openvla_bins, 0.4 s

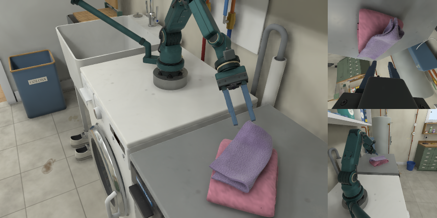R 209 25 719, 19 94 -29, 94 -26 -22, 34. Camera 595, 0 -81 -59

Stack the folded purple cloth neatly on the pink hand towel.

125 115 153 133 161 83 108
